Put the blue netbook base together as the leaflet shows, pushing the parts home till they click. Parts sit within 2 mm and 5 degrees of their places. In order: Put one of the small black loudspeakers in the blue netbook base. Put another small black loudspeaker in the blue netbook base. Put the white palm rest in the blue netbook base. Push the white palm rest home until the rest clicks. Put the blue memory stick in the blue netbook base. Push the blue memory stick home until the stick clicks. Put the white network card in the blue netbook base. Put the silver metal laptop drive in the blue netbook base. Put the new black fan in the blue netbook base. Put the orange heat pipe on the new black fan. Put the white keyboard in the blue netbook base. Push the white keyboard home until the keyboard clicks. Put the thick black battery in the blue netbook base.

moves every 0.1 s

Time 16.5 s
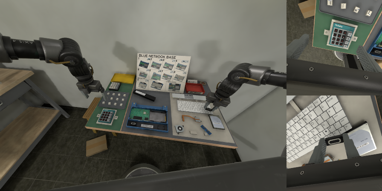C547 R608638349500600501590500456039e639545301 L424613353500600500599500487110e387518311

R435501478499493501500e485498520
R434500478500492500500e478498527
R434500478500492501500e474497530
R434501478500493501500
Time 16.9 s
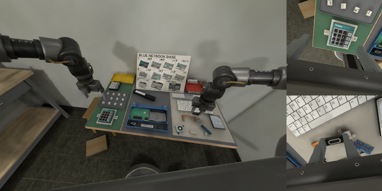C547 R581638340500600501594500466039e631543312 L424612353500600500599500487110e386517311

R434500478499493501500
R434500478499493500500
R434500478499493500500e446500540
R434500478500493501500e437497538
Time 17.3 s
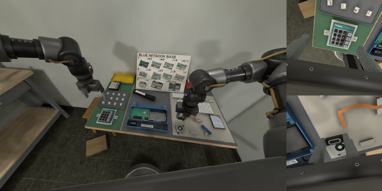C548 R555638331501600500597500475039e612543327 L424612353500600500599500487110e387517311

R436500479500493501500e435499533
R437500479500493501500e430501528
R447504481500494500500
R459509486500495500500
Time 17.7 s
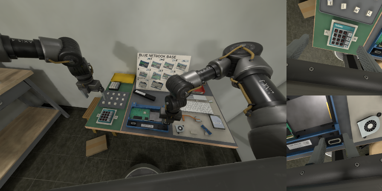C548 R533638324500600501599500483039e585543339 L424612353500600500599500487110e387517311

R474516491499497500500
R489520496
R498517499500499501500
R500508500
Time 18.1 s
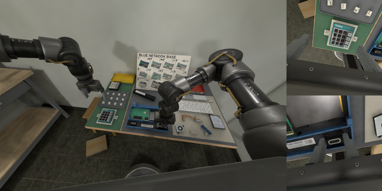C548 R526646322500600500599500486039e576550342 L424612353500600500599500487110e386517311

hold
hold
hold
R501501501500501500500
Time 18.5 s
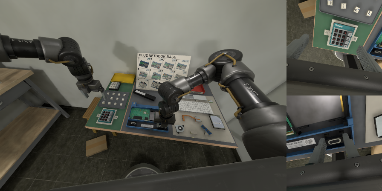C547 R526646322500600500599500486039e577550342 L424612353500600500599500487110e387517311

R501502501500502500500
R501503500
R500503500
R500503500
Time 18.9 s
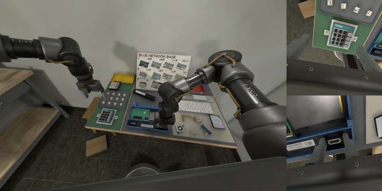C547 R526647322500600500599500485039e577551342 L424612353500600500599500487110e387517311

R500503500
hold
hold
hold
R500501500
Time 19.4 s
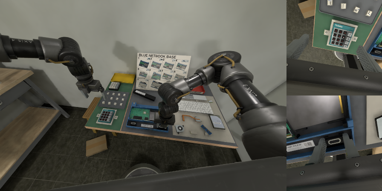C547 R526648322500600500599500485039e577552342 L424612353500600500599500487110e386517311

R500502500500500500510
R500502500500500500509
hold
hold
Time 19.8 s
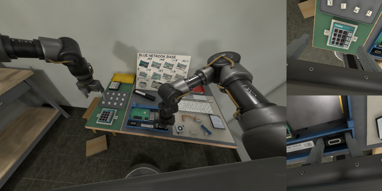C547 R526648322500600500599500485049e577552342 L424612353500600500599500487110e387517311

R500498500
R501488500
R503478502500499500500
R513476512500491500500
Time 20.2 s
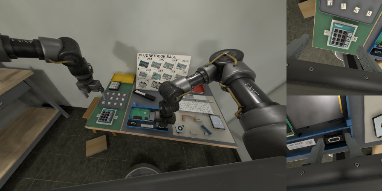C548 R526645322500600500599500485048e578549341 L424612353500600500599500487110e387517311

R525481524500482499516
R537490536500475499500e544484488
R544497543500470500500
R547500546500468500500
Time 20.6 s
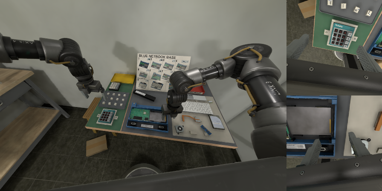C547 R540640335500600500598500517064e594544337 L424613353500600500599500487110e387518311

R547501546500467499500
R547500546501467499500
R547500547501466500500
R547500546501467500500
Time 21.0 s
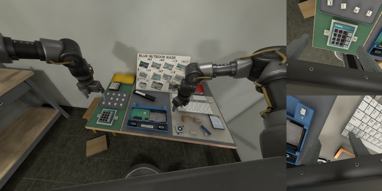C547 R557641352501600500584499555064e607543330 L424614353500600500599500487110e387518311

R547500546501467499500e510493493
R547500546501467499500e503494497
R545499546501467499500e499499500
R543499543501469499500e498507502
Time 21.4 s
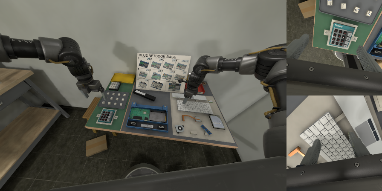C547 R578639373500600501545499589064e610540329 L424612353500600500599500487110e386517311

R540500539501471499500e494512505
R529501528501479500500e493509505
R519501519500486500500e493506505
R508500509500493499500
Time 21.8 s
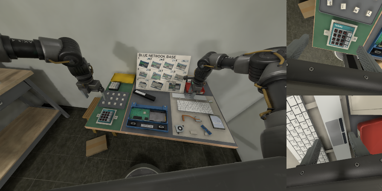C548 R591640385500600502517499598064e607544330 L424612353500600500599500487110e386517311

hold
hold
R500500499
hold
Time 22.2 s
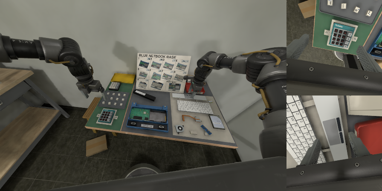C547 R592640386501600501513498599064e606544331 L424613353500600500599500487110e387518311

R500505500
R499514501499500501500
R498520501
R499520500
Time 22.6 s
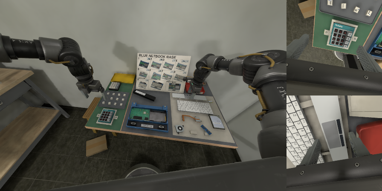C547 R592644387500600501513500599064e605548332 L424613353500600500599500487110e387518311

R499514500
R500507500500500500500
hold
R500499499
